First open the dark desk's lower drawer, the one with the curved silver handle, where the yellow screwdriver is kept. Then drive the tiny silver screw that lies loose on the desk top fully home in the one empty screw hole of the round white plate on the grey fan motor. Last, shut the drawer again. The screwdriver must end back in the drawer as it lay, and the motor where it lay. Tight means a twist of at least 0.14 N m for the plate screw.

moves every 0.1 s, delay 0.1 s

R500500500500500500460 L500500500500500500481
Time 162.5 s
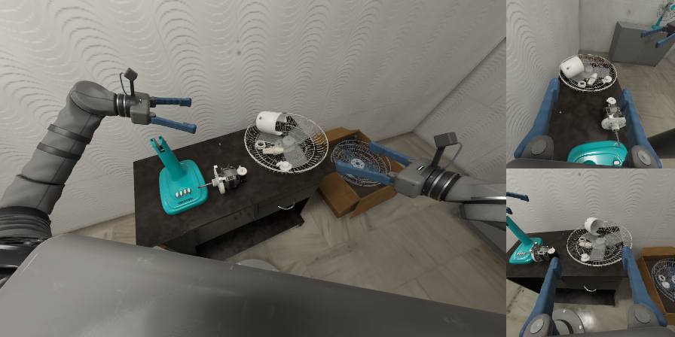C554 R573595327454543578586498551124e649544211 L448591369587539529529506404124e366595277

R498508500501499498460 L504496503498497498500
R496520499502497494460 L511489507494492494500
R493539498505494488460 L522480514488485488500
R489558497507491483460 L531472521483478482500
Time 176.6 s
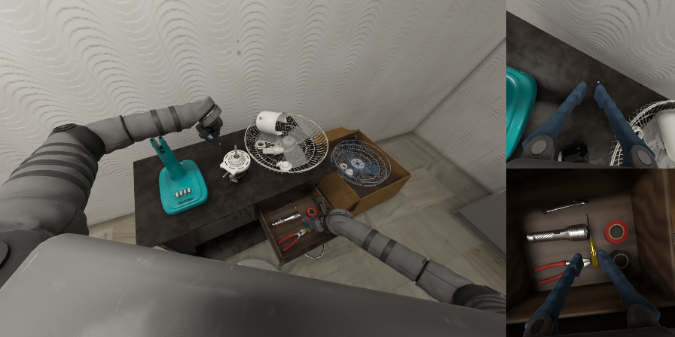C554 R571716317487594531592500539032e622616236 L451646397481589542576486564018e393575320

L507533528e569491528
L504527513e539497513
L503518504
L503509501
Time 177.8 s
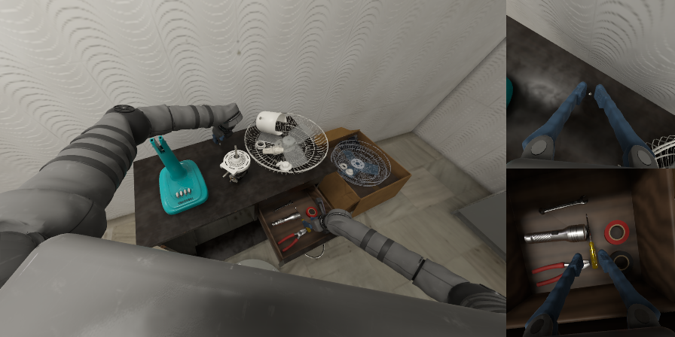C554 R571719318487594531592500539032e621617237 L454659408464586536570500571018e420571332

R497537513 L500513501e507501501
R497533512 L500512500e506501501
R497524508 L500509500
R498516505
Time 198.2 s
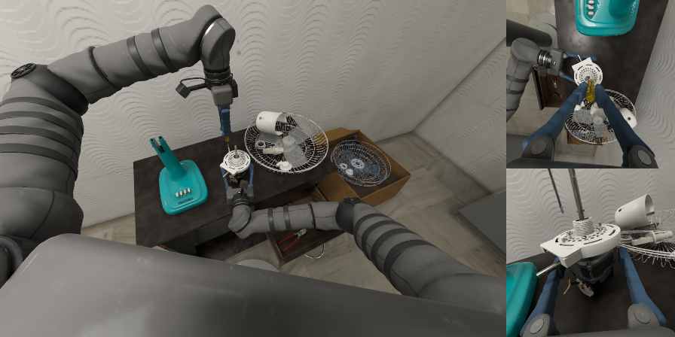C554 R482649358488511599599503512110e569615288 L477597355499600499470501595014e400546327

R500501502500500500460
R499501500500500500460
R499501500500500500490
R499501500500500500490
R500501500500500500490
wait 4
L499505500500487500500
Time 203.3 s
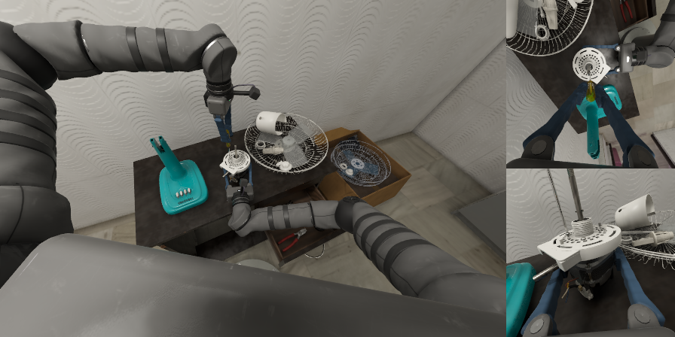C554 R482649359488511599599502512092e569614289 L477604355498600499473499404014e401529325

L499506501498572499500
L499506501498571499500
L500506500499566500500
L500506500499559500500
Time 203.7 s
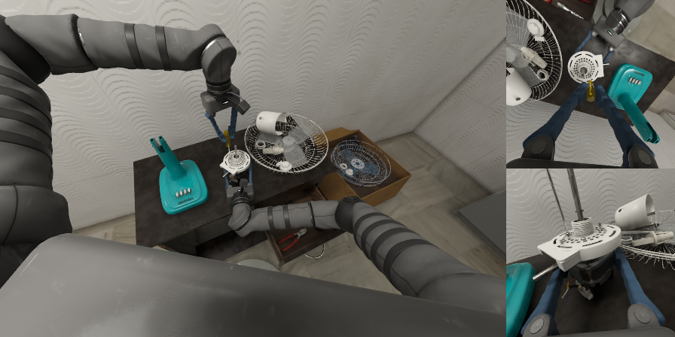C554 R482649359488511599599502512092e569614289 L477604354499600499413498451014e401527325

L500506501499548500500
L500506501499538500500
L500506501499525500500
hold
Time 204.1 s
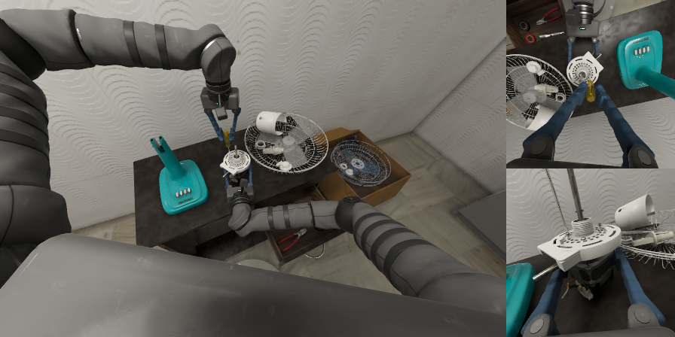C554 R482649359488511599599503512092e569614289 L477604354499600499400499507014e401525324

L501506500500506501500
hold
hold
hold
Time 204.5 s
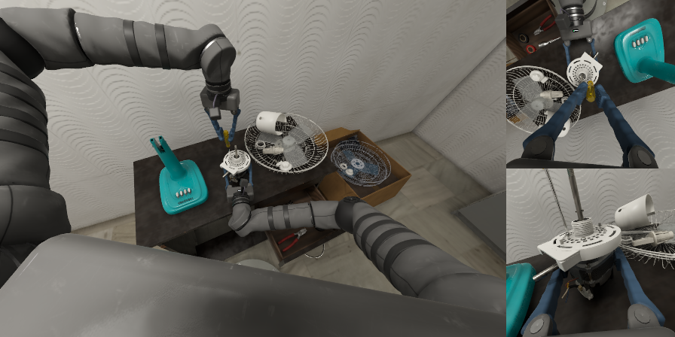C554 R482649359488511599599503512092e569614289 L477604354499600499402499518014e401524324

L500500500
L499496500500499499500
L500495500500494500500
L500495500500486500500
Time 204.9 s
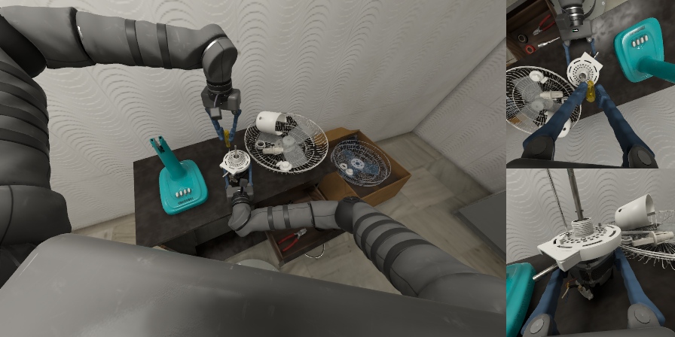C554 R482649359488511599599502512092e569614289 L477604354498600499402498518014e402524324

L500497501500467500500
L500499500501448500500
L500500500501434500500
L501500500501428501500
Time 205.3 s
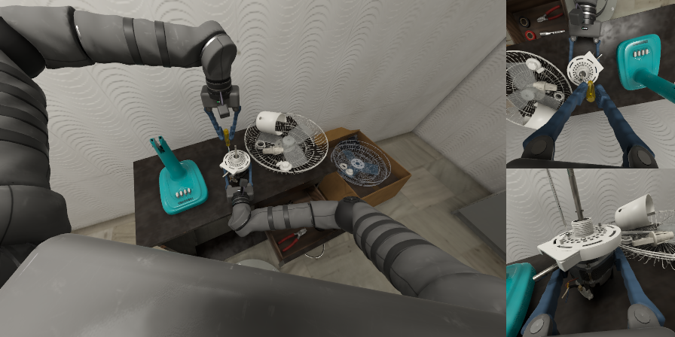C554 R482649359488511599599502512092e569614289 L477603354498600499401498489014e401524324

L501500501501426501500
L501500501501425501500
L501500500502425501500
L501500501502424501500
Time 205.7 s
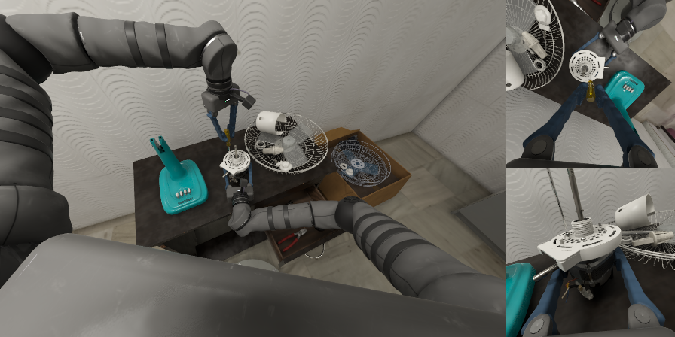C554 R482649359488511599599502512092e569614289 L477603354498600498439498421014e401527325

L501500500502424501500
L499500500502424500500
L499500500502425500500
L499500501501429500500
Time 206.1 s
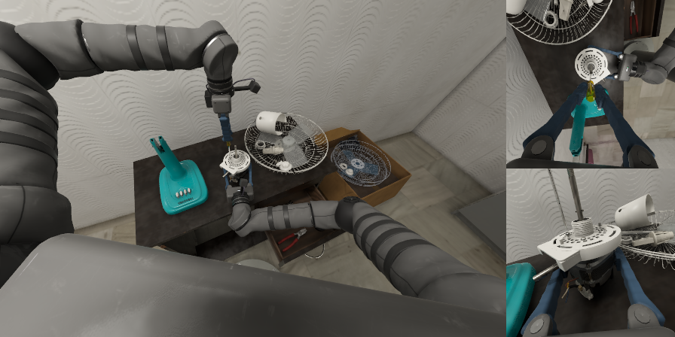C554 R482649359488511599599502512092e569614289 L477603354498600499518499402014e401530325

L500500500501448500500
L501500501500470501500
hold
hold
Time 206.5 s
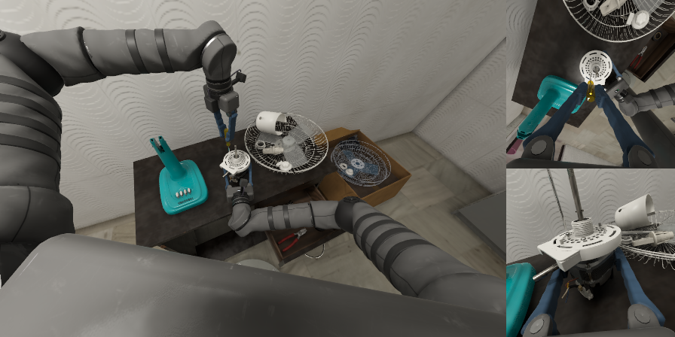C554 R482649359488511599599502512092e569614289 L477603354499600499573501432014e400534326

hold
hold
L499500500501476500500
L499500500501453500500
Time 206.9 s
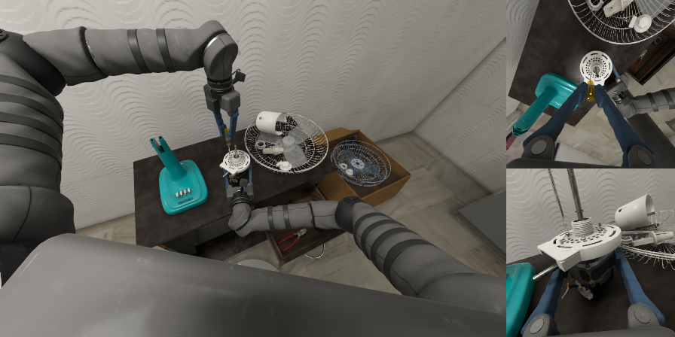C554 R482649359488511599599502512092e569614289 L477603355498600499575501434014e401533326

L498501500501435500500
L499501501501428501500
L499500501501426501500
L499500501501425501500
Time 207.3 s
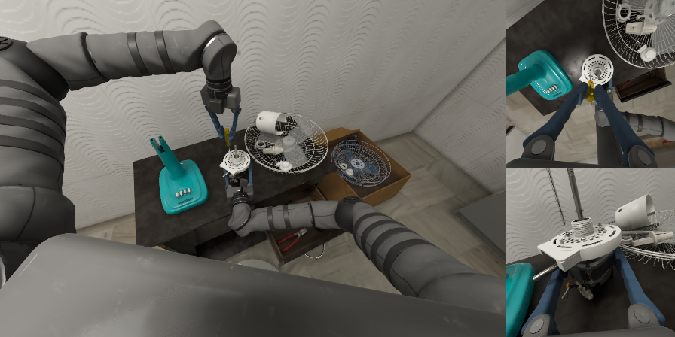C554 R482649359488511599599502512092e569614289 L477603355498600499599501487014e400537326

L499500501501425501500
L499500500501424501500
L499500500502424501500
L499500499502428501500
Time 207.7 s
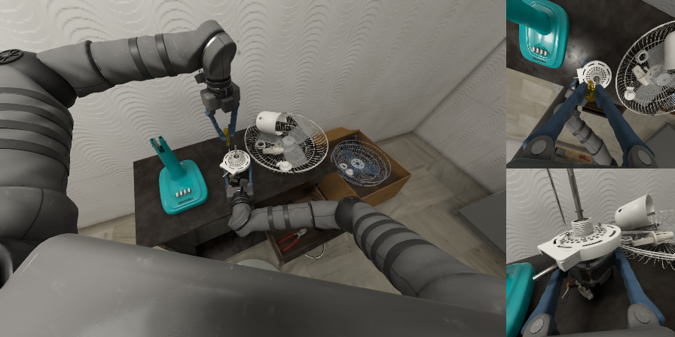C554 R482649359488511599599502512092e569614289 L477603355498600499576502565014e400541327

L499500499501448501500
L500500500
L500500500500488500500
hold
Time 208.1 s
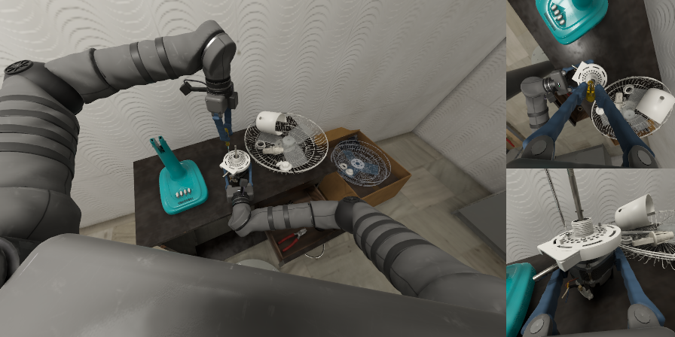C554 R482649359488511599599502512092e569614289 L476603355498600499522501597014e399545327

hold
hold
hold
L500502500
L501504500500500501500
